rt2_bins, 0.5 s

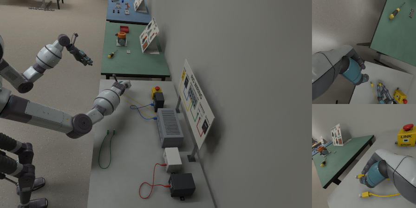R 854 222 852, -12 80 -59, 99 8 -9, 0, tips 22 42 153, 24 71 155, 9 54 83. L 668 432 967, 67 -64 -37, 0 -50 86, 10, tips 22 -36 153, 23 -80 155, 9 -54 93. Base. Camera 362 -1087 1885, 42 63 -65, 88 -45 14

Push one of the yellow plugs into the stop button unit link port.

0 138 112 160 161 174 81 255 129 136 125 129 121 124 128 129 126 128 128 128 128 128 128 232 128 128 128 128 128 128 128 128 128 128 128 128
